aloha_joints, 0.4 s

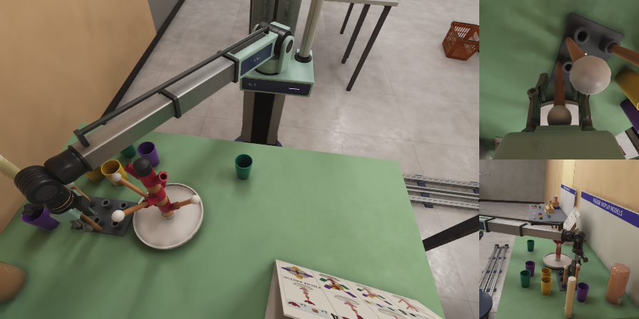R joints 30 94 270 270 0 -93 -140, 911 -506 92, 0 0 -100, -94 -34 0, 40. Torso joints 668. Base. Camera 1118 -15 815, -57 -6 -82, -13 99 2
[0.532, 1.635, 0.270, 0.270, 0.001, -1.630, -2.447, 0.42, 0.668, 0.000, 0.000, 0.000]

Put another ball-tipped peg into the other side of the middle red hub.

[0.532, 1.634, 0.270, 0.270, 0.001, -1.629, -2.447, 0.00, 0.668, 0.000, 0.000, 0.000]
